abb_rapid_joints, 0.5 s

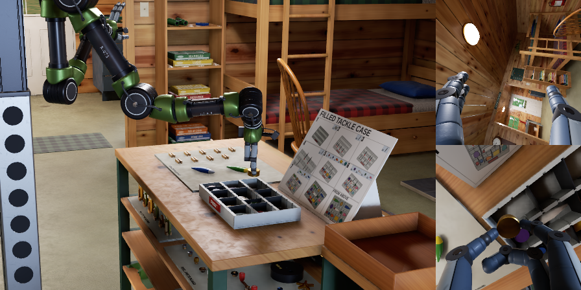R joints 28 24 73 39 -94 98, 587 -418 90, -1 -2 -100, -53 -85 2, 10, tips 0 -25 145, 12 27 147, -12 -22 98. L joints 48 -7 143 1 -70 0, 410 586 478, 64 71 29, 19 22 -96, 126, tips 0 75 145, 12 -74 147, -12 -74 147. Torso joints 731. Base. Camera -249 -2288 718, 35 90 -26, 93 -36 1
T_ROB_R: MoveAbsJ [28.2,24.5,73.1,38.7,-93.6,97.5], vmax, fine, tool0;
T_ROB_R: g_MoveTo 10.0;
T_ROB_R: Set_thumb [0.0,-24.7,145.3];
T_ROB_R: Set_index [11.5,26.5,147.4];
T_ROB_R: Set_middle [-11.5,-21.7,97.8];
T_ROB_L: MoveAbsJ [48.5,-6.5,143.5,0.5,-69.9,-0.4], vmax, fine, tool0;
T_ROB_L: g_MoveTo 126.1;
T_ROB_L: Set_thumb [0.0,75.2,145.4];
T_ROB_L: Set_index [11.5,-74.0,146.6];
T_ROB_L: Set_middle [-11.5,-74.0,146.6];
Set_torso [731.3];
Set_base [0.0,0.0,0.0];

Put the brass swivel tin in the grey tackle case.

T_ROB_R: MoveAbsJ [37.1,32.2,57.9,38.4,-83.7,97.1], vmax, fine, tool0;
T_ROB_R: g_MoveTo 0.0;
T_ROB_R: Set_thumb [0.0,-20.5,144.4];
T_ROB_R: Set_index [11.5,20.6,146.2];
T_ROB_R: Set_middle [-11.5,-21.5,98.1];
T_ROB_L: Set_index [11.5,-74.1,146.5];
T_ROB_L: Set_middle [-11.5,-74.1,146.5];
Set_base [0.0,0.1,0.0];
